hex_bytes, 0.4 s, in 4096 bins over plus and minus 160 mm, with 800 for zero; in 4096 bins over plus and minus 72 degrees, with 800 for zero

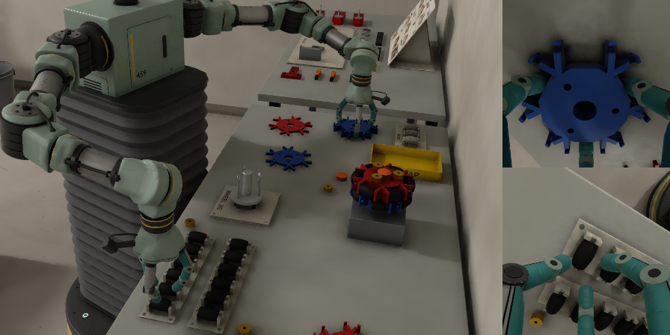R -156 769 864, 0 100 0, 27 0 96, 37, tips 0 -27 146, 23 13 147, -23 13 147. L 361 814 1705, 0 100 0, -10 0 -99, 89, tips 0 51 147, 46 -27 146, -46 -27 146. Base. Camera 1651, 1 50 87, 100 -2 0

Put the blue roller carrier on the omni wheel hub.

800800800800800800BCB8008008008008008008008008007FB7FC7D780080080080F8006D67C96648E47809988EA780800800800
